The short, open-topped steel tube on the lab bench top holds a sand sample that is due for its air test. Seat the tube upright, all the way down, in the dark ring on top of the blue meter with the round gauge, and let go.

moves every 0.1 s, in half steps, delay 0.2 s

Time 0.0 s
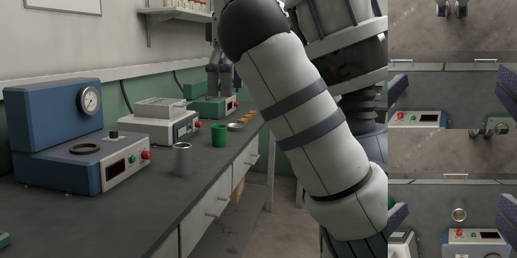C515 R527526507500600500462500408120e556497454 L516525425500600500462500408120e516497364

hold
R496504505500500503500
R489512511502498507500
R477526523505496517500
R466542534509492527500e495502486
R459554539510492536500e493504479
R456562539512492540500e492504478
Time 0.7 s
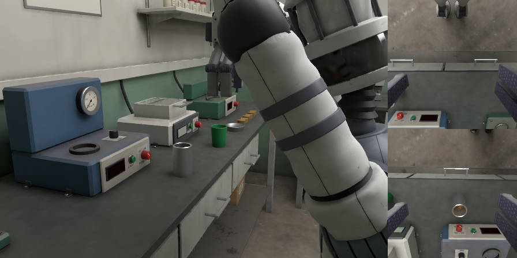C515 R524529510493600502464499407120e556497454 L516525425500600500462500408120e516497364

R454570533512490540500e494504478
R456576524514490541500e494506475
R461578510515490540500e492508471
R467578500515492540500e493508469
R470580487512492540500e494506472
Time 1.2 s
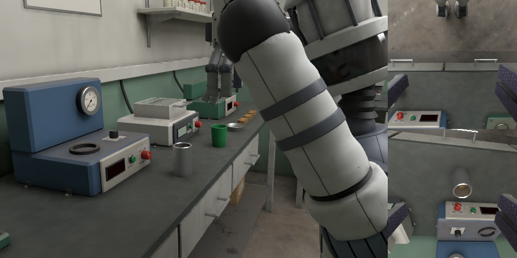C515 R512546518460591508472496404120e554499450 L516525425500600500462500408120e516497364

R473580479512492540500e492506481
R473572476512492537500e495504491
R473566479511492531500e493506505
R476550486509494525500e492506514
R482532494506496518500
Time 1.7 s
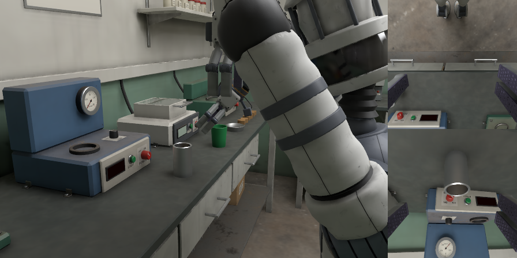C515 R505565514432572512481498402120e552500445 L516525425500600500462500408120e516497364

R488514499503498510500
hold
hold
hold
R498502499500500503500
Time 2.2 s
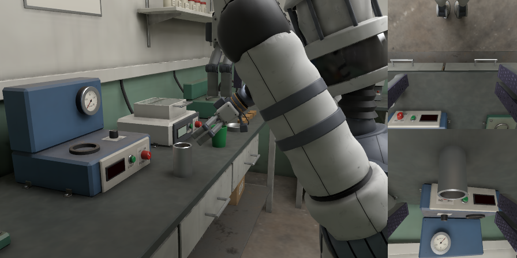C515 R501571513425565513483500401120e551501447 L516525425500600500462500408120e516497364

R489512501501500508500
R476524504503500515500
R459538506504500524500
R451548507505500532500
R447552509506500535500
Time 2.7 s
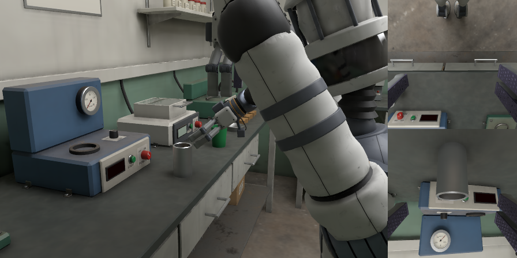C515 R498574514420559513483500401120e550502450 L516525425500600500462500408120e516497364

R451550510507502533500
R464536507505502527500
R478524506504502518500
R490510503503500510500
hold
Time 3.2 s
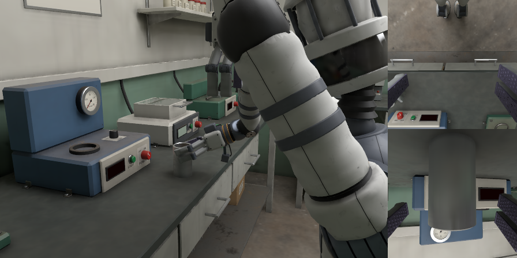C515 R487585516408537516483499401120e540512462 L516525425500600500462500408120e516497364

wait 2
R500500500500500500460
R500500500500500500460
R500500500500500500460
hold
R500500500500500500460
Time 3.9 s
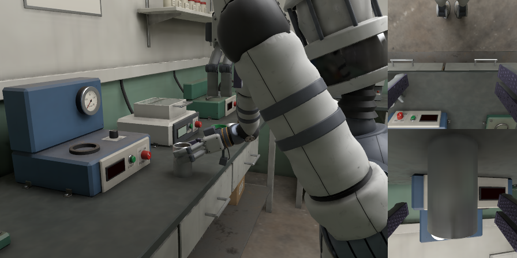C515 R486586516407534516483500401119e538514464 L516525425500600500462500408120e516497364

R500500500500500500460
R500500500500500500460
R500500500500500500460
R500500500500500500460
R500500500500500500460
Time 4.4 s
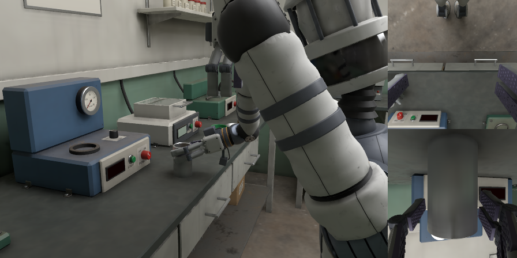C515 R486586516407534516483500401077e538514464 L516525425500600500462500408120e516497364

R500500500500500500490
R500500500500500500490
R498492499500500500490
R498476499
R488448499500502500500
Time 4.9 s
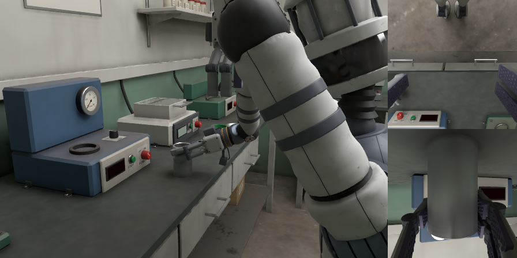C515 R486586516407534516483500401059e538514464 L516525425500600500462500408120e516497364

R477418494
R456402491e538454451
R439404487500502503500e539458460
R421414484500504503500e537466476
R411424481500504503500e527476485
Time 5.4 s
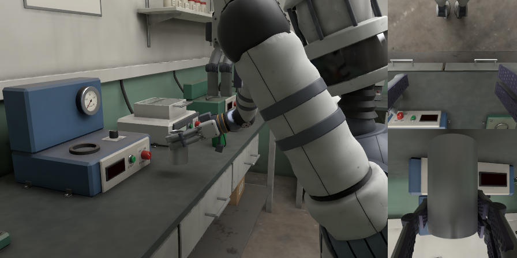C515 R481573515408535517482500402059e544507456 L516525425500600500462500408120e516497364

R403436477502504501500e512490494
R399444477e503498510
R395454476499502502500e492508517
R395460476499502502500e480518520
R392468476e469530524
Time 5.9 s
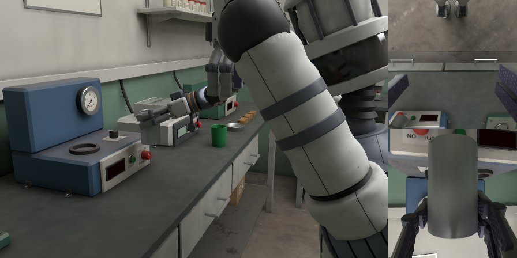C515 R459556510408535520479501402059e549503453 L516525425500600500462500408120e516497364

R390474475502502501500e463538534
R395484476499504502500e460546545
R401486481e449562526
R409492487499502504500e436584501
R417506486500502503500e433600488
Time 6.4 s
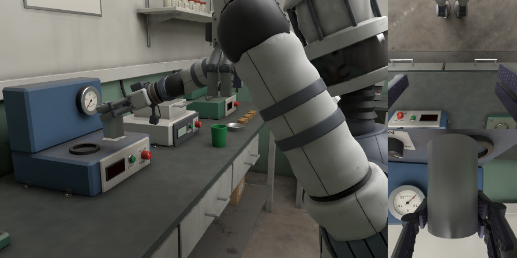C515 R431549504409535522477501403059e541510461 L516525425500600500462500408120e516497364

R430518483e443602498 Le497502500
R456520485502502501500e468568505
R479522491e485538506
hold
hold
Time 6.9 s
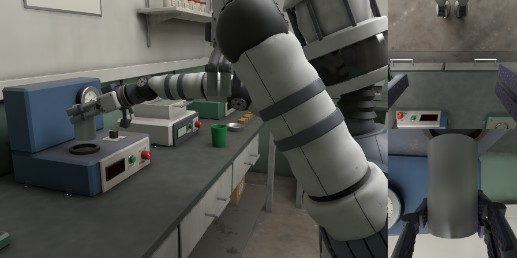C515 R413551501409534524475500403059e528531461 L516525425500600500462500408120e516497364

hold
R503498500
hold
hold
R503500500
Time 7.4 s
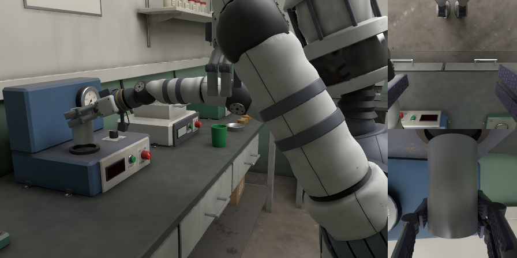C515 R412553501409534524475500403059e527533461 L516525425500600500462500408120e516498364

R503502500
R501506498
R501510498
R501512498
R503510500
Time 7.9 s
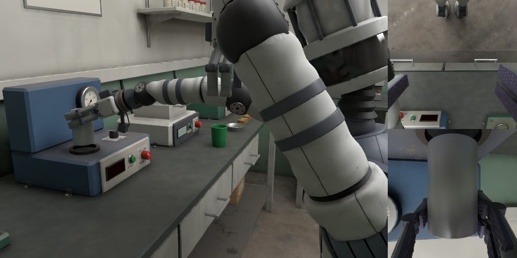C515 R412554501409534524475500403059e527533461 L516525425500600500462500408120e516498365

R503510500
R503510500
R501510498
R501508498
R501508498
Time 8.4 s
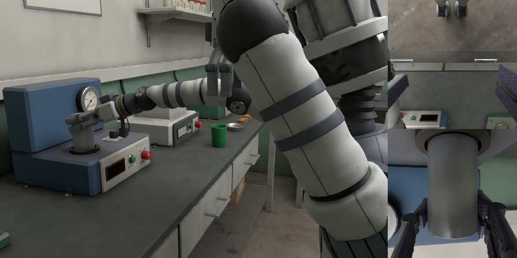C515 R412558501409534524475500403059e527533461 L516525425500600500462500408120e516498365

R503506500
R503506500
R501504498
R501506498
R500498500
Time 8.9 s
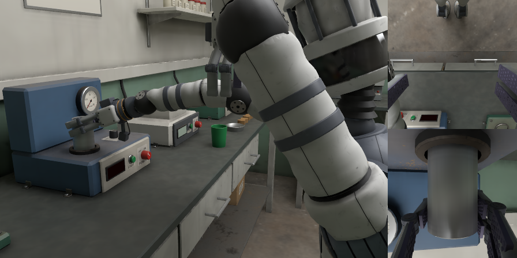C515 R412560500409534524475500403059e527533462 L516525425500600500462500408120e516498365

hold
hold
hold
hold
hold
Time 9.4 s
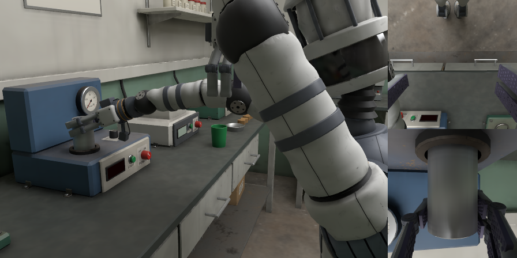C515 R412560500409534524475500403059e527533462 L516525425500600500462500408120e516498365

R500500500500500500540
R500500500499500502540
R500500500499500502540
R500500500500500500540
R500500500500500500540
R501500498500500500538
hold
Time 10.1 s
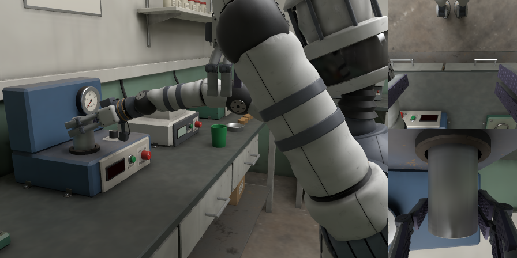C515 R412560500409534524475500403081e527533462 L516525425500600500462500408120e516498365

hold
hold
R512494501
R528490499
R542492495500502500500e551428565 Le499500502
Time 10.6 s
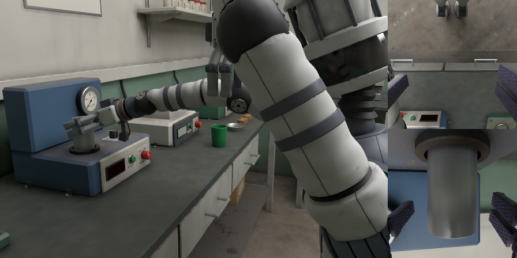C515 R413560500409534524474500403108e527533462 L516525425500600500462500408120e516498365

R545488485498500499500e559438590
R542480479e559454580
R543478481500496500500e552462556
R545482485e547468544
R564478484e558460543
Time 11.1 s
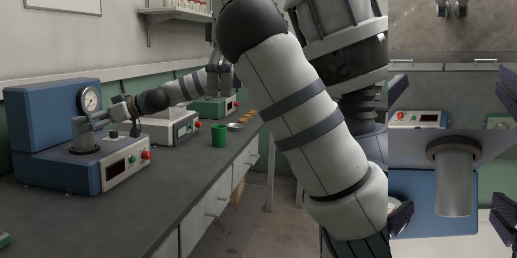C515 R422557498409534525474500404108e538520476 L516525425500600500462500408120e516498364

R583470479
R581470477
R561480484
R533492493
hold
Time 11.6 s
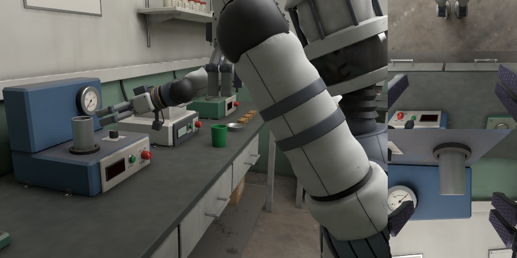C515 R439550493409533524475500403108e554509486 L516525425500600500462500408120e516498365

hold
hold
hold
hold
hold
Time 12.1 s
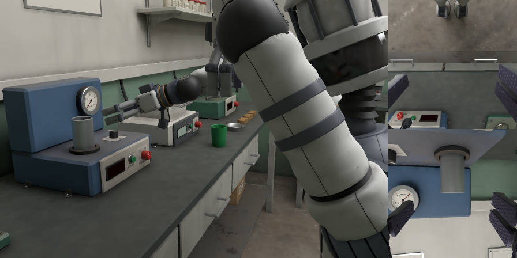C515 R442549493409534524475500403108e558507487 L516525425500600500462500408120e516498365

hold
hold
hold
hold
hold
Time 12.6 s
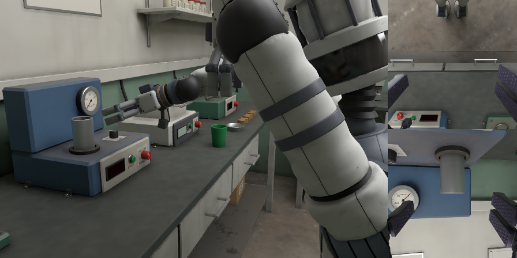C515 R442549493409534524475500403108e558507487 L516525425500600500462500408120e516498365

hold
hold
hold
hold
hold
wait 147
done
